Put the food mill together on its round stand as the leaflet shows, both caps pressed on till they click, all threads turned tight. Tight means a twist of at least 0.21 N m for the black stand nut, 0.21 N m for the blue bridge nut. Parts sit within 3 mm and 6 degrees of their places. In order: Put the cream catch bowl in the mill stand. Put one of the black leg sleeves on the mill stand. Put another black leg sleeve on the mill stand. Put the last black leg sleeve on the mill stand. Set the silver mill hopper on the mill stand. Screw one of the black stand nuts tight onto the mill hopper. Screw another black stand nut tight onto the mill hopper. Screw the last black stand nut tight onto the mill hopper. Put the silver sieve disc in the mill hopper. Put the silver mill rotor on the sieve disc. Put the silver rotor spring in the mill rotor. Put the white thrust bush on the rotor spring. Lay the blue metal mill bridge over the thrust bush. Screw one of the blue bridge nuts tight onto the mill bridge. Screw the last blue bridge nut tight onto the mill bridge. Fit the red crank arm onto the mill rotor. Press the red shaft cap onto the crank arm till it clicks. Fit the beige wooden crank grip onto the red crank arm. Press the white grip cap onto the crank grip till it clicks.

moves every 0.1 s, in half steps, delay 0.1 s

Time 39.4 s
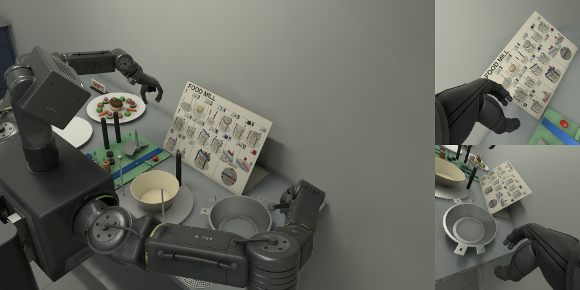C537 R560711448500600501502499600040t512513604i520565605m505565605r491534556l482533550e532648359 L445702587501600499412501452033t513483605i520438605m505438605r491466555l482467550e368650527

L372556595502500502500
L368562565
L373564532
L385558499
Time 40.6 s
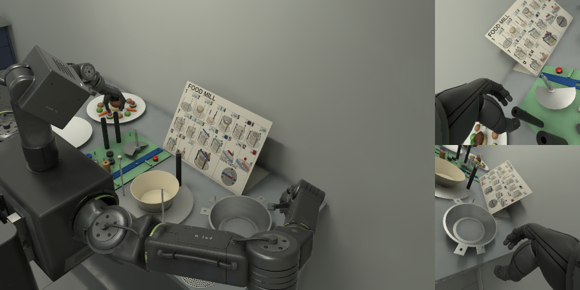C537 R560711448500600501502499600040t512513604i520565605m505565605r491534556l482533550e532647359 L410722595501600500412500452033t513483605i520438605m505438605r491466555l482467550e352661523

hold
hold
L500506496
L500516496
L502532496500500502500
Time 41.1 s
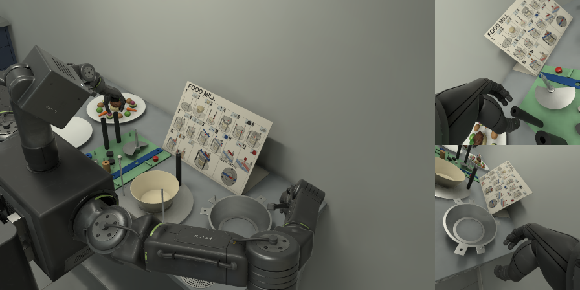C537 R560711448500600501502499600040t512513604i520565605m505565605r491534556l482533550e532647359 L410723594501600500412500452033t513483605i520438605m505438605r491466555l482467550e352661523

L502546496
L500552496
L500550496
L500538498
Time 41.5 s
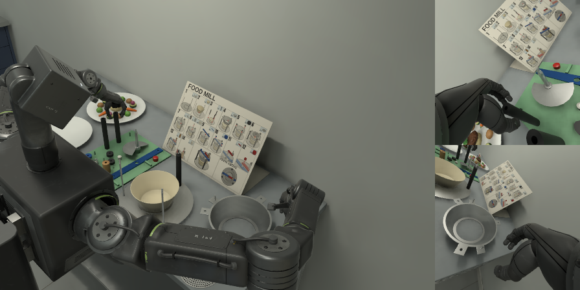C537 R560711448500600501502499600040t512513604i520565605m505565605r491534556l482533550e532647359 L411729594500600500412500452033t513483605i520438605m505438605r491466555l482467550e353663524

L500528498
L498514498
hold
hold
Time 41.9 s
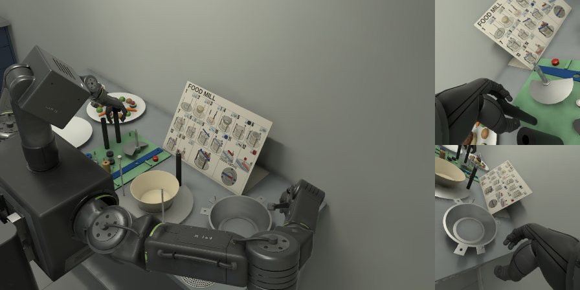C537 R560711448500600501502499600040t512513604i520565605m505565605r491534556l482533550e532647359 L411734594500600500412500452033t513483605i520438605m505438605r491466555l482467550e355666524

hold
Lt500497500i500502500m500503500
Lt500495500i500504500m500505500
Lt500495500i500504500m500505500
Lt500495500i500504500m500505500
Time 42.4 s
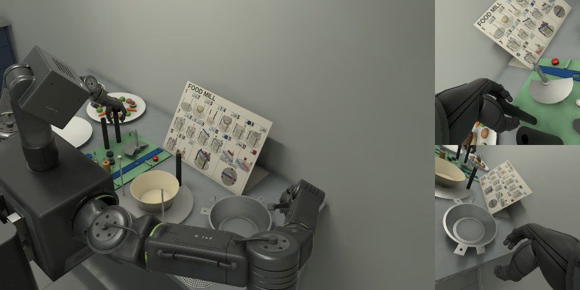C537 R560711448500600501502499600040t512513604i520565605m505565605r491534556l482533550e532647359 L411734594500600500412500452027t513480605i520441605m505441605r491466555l482467550e355666524

Lt500495500i500504500m500505500
Li500504500m500505500
Lt500496500i500504500m500506500
Lt500495500i500504500m500506500
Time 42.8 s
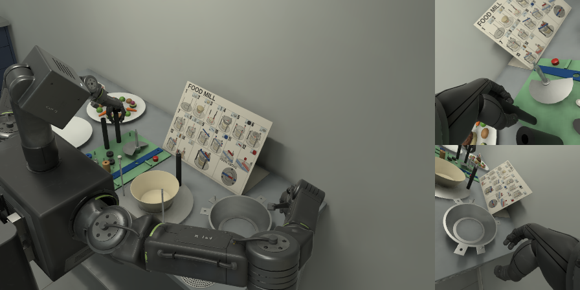C537 R560711448500600501502499600040t512513604i520565605m505565605r491534556l482533550e532647359 L411734594500600500412500452016t513475605i520446605m505448606r491466555l482467550e355666524

Lt500500499i500504500m500501499
Lt500498499i500501500m500502499
Lt500493498i499501499m500504498l500500499
Lt501488497i499503499m500506498r500500498l500500498
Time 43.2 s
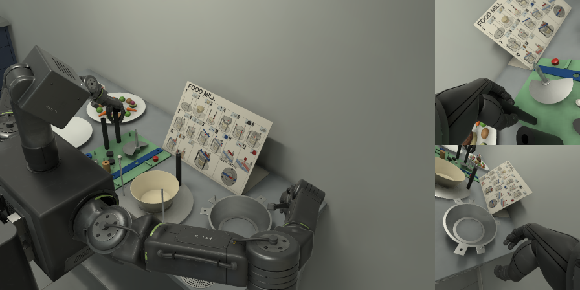C537 R560711448500600501502499600040t512513604i520565605m505565605r491534556l482533550e532647359 L411734594500600500412500452014t513475605i520448605m505449605r491466555l482467550e355666524

Lm500505498
L500488496t500491498r500500497l501500498
L500474496l501500498
L501446494500502500500r500500498
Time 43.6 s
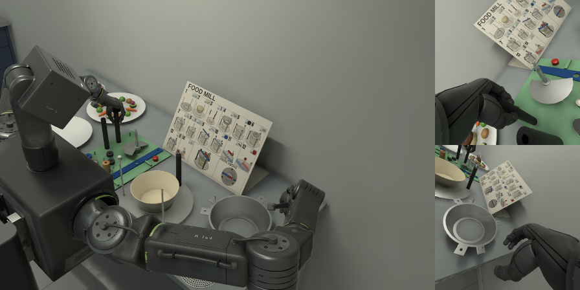C537 R560711448500600501502499600040t512513604i520565605m505565605r491534556l482533550e532647359 L411733594500600500412500452013t513474605i520447605m505449605r492466553l483467548e354665524

L506422485500506500500r500500498l500500498
Re500498504 L520402460500514500500e471458491
L533394432500520500500t500489497i499505499m500506498r500500498l500500498e462456484
L549394402500526500500t500488496i499505498r500500498e458460481
